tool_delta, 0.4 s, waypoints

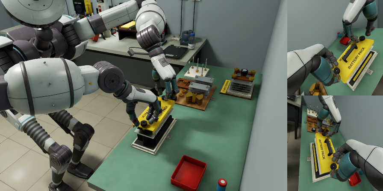R -27 530 649, 0 100 0, 92 0 38, 32, tips 21 32 153, 34 84 155, 9 84 154. L 65 529 821, 2 100 1, -61 0 79, 31, tips 22 -32 153, 33 -84 154, 9 -84 154. Base. Camera 674, -3 54 84, 100 5 0

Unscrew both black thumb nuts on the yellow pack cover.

R501500500499499561499t500500500i500499500m500500500 L499499501501501561501t500499500i500500500m500500500 B500500500
